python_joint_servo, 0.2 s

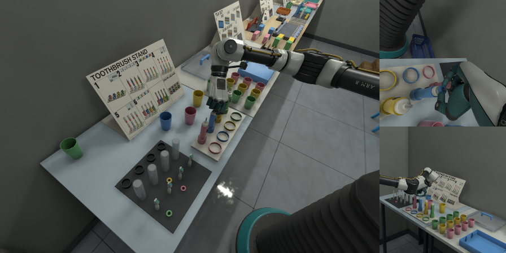R joints 15 74 72 109 -94 -99, 374 -567 141, 17 -2 -99, 13 99 0, 6, tips 18 32 107, 19 61 108, 6 45 65, -10 42 57, -22 41 52. Torso joints 341. Base. Camera 660 -107 643, -24 -60 -76, -95 29 8
arm.servo_j([0.268, 1.295, 1.265, 1.903, -1.641, -1.724])
arm.gripper.move(0.006)
arm.move_thumb(0.018, 0.032, 0.107)
arm.move_index(0.019, 0.061, 0.108)
arm.move_middle(0.006, 0.045, 0.065)
arm.move_ring(-0.010, 0.042, 0.057)
arm.move_little(-0.022, 0.041, 0.052)
torso.move(0.341)
base.move(0.000, 0.000, 0.000)

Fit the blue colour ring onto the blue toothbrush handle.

arm.servo_j([0.275, 1.276, 1.252, 1.883, -1.644, -1.734])
arm.gripper.move(0.000)
arm.move_thumb(0.017, 0.034, 0.105)
arm.move_index(0.019, 0.056, 0.106)
arm.move_ring(-0.011, 0.041, 0.058)
arm.move_little(-0.021, 0.040, 0.053)
